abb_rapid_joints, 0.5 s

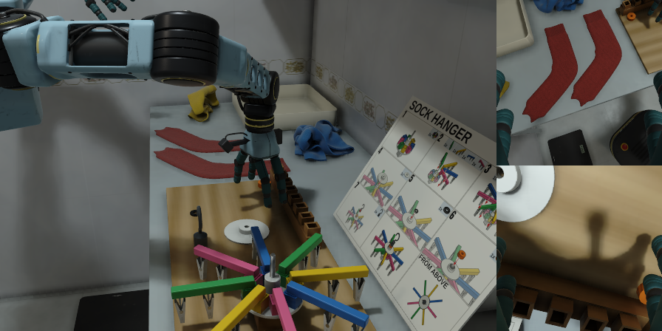R joints 100 54 -121 95 -86 66 133, 487 -293 867, 0 0 -100, 7 100 0, 112, tips 19 -65 131, 19 65 131, -19 65 132, -19 -65 132. L joints 63 69 -17 138 -82 91 -69, 386 183 1204, 55 -41 -73, -67 -73 -9, 112, tips 19 66 131, 19 -66 131, -19 -66 131, -19 66 131. Torso joints 705. Base. Camera -55 -1053 1339, 51 75 -41, 83 -56 0
T_ROB_R: MoveAbsJ [99.7,54.3,-121.3,95.2,-86.3,66.3,132.7], vmax, fine, tool0;
T_ROB_R: g_MoveTo 111.7;
T_ROB_R: Set_thumb [18.6,-65.2,131.3];
T_ROB_R: Set_index [18.6,64.7,131.3];
T_ROB_R: Set_middle [-18.6,64.8,131.5];
T_ROB_R: Set_ring [-18.6,-64.8,131.8];
T_ROB_L: MoveAbsJ [62.6,69.2,-16.8,138.1,-81.5,90.7,-69.2], vmax, fine, tool0;
T_ROB_L: g_MoveTo 111.7;
T_ROB_L: Set_thumb [18.6,66.1,131.0];
T_ROB_L: Set_index [18.6,-66.2,131.0];
T_ROB_L: Set_middle [-18.6,-66.2,131.0];
T_ROB_L: Set_ring [-18.6,66.1,131.0];
Set_torso [705.3];
Set_base [0.0,0.0,0.0];

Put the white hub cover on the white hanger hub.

T_ROB_R: MoveAbsJ [103.3,65.9,-124.8,109.7,-100.1,62.7,125.7], vmax, fine, tool0;
T_ROB_R: g_MoveTo 82.9;
T_ROB_R: Set_thumb [18.6,-47.3,130.6];
T_ROB_R: Set_index [18.6,48.2,130.5];
T_ROB_R: Set_middle [-18.6,49.6,130.8];
T_ROB_R: Set_ring [-18.6,-50.6,131.0];
T_ROB_L: MoveAbsJ [62.7,69.2,-16.7,138.2,-81.5,90.7,-69.0], vmax, fine, tool0;
